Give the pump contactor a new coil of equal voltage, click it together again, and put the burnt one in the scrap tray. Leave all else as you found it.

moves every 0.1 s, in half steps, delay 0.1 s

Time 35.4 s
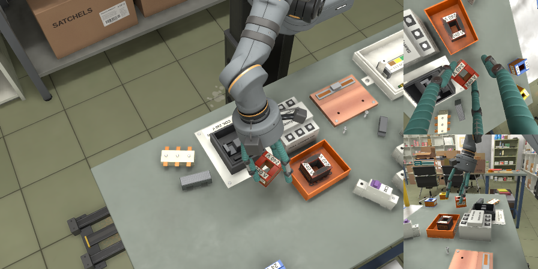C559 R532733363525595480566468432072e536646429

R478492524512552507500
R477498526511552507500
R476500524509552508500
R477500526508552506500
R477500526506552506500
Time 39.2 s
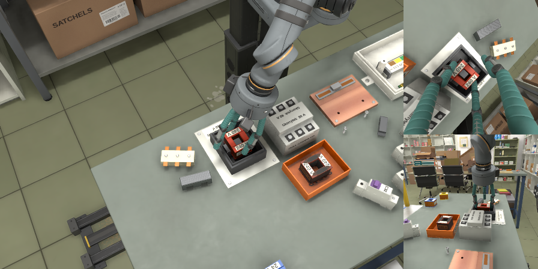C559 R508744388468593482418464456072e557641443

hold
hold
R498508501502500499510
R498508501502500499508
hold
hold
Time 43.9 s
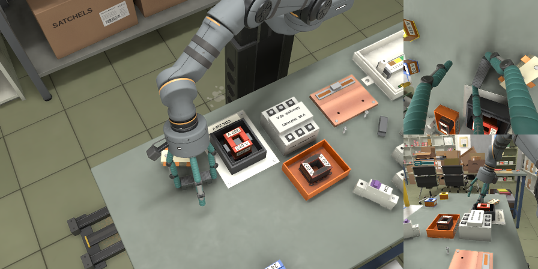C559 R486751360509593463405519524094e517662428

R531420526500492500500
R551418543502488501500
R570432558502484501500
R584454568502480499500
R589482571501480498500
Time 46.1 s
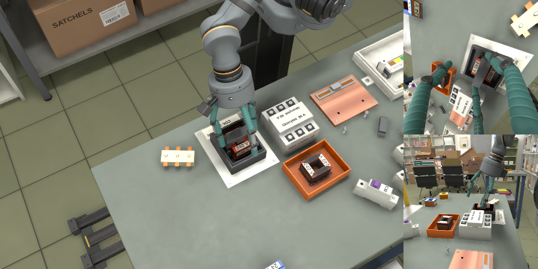C559 R515738385518593467402519500094e540640446

R500518500
R501514502
R501508502
hold
hold
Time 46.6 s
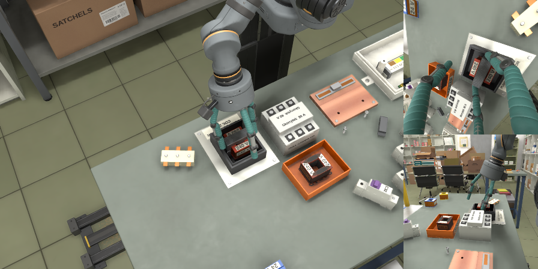C559 R515741386517593467402519500094e539642445

R500510500500498500512
hold
hold
hold
hold
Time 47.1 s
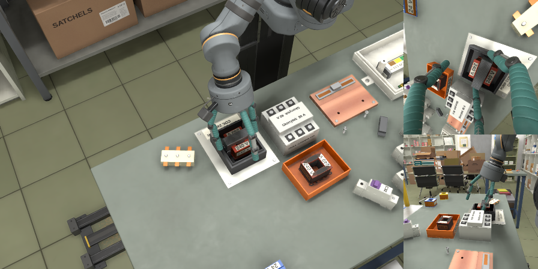C559 R515742385518593467402519500106e538642444

hold
R500496500
R500490500
R500474500
R498452501
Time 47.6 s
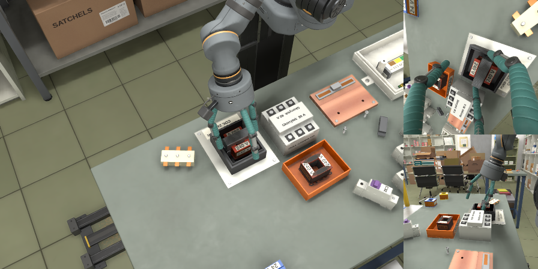C559 R515741386518593467402519500107e539642445

R489436497500504500500
R471434494502510499500
R442450488502518499510
R413474483502528499500
R395502478502536499500
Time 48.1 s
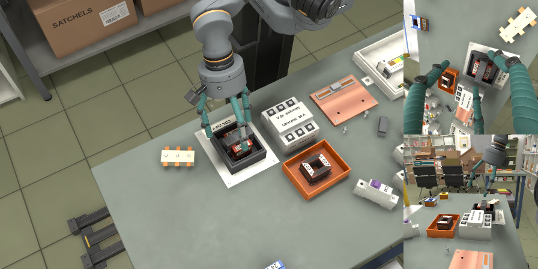C559 R507726384514593467402518510109e539639447

R386528476501540502500
R389552478501538502500
R393570478498536501500
R409574482496532501500
R436568488497522503500
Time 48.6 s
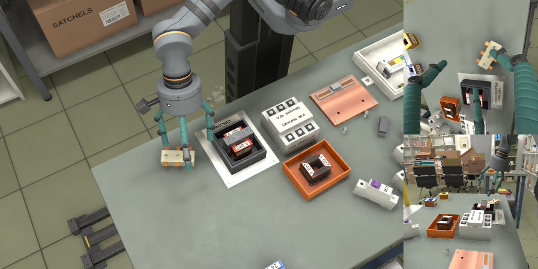C559 R478737378503594465411519542116e521649440

R467550494499512502500
R489528497
R498512499499502502500
hold
hold
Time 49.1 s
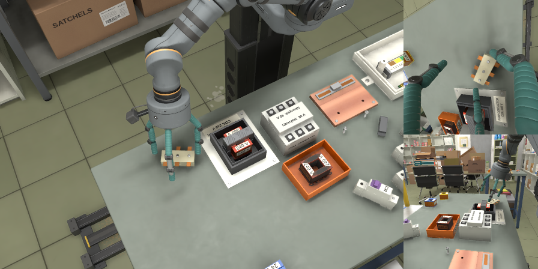C559 R471746377499593464415518549117e515656437

hold
hold
hold
R500504500
R502510499
R502520499
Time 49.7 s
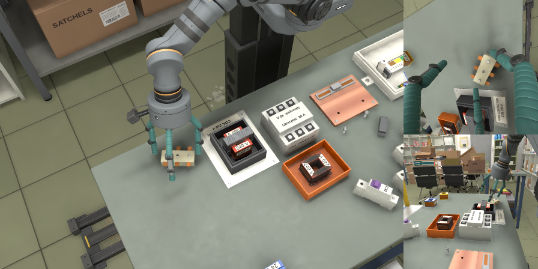C559 R471747377499593464415518549116e515656437

R502526499500502500500
R500528500
R501524502
R500518500
R500510500500500500484
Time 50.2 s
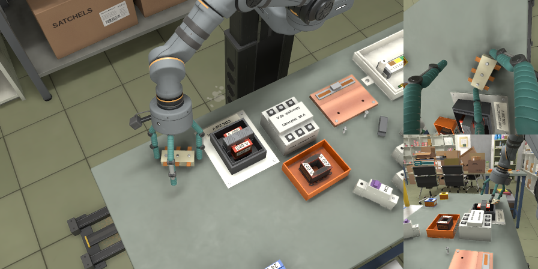C559 R471754377499593464415518550117e514658436

hold
R500502500
hold
hold
R500494500
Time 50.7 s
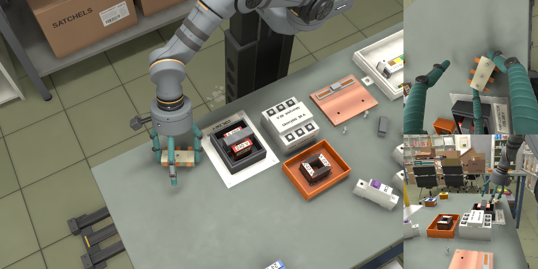C559 R471754377499593464415518550104e514659436

R500486500
R500462500
R502438501
R511422503500496500500
R526418504500490500500
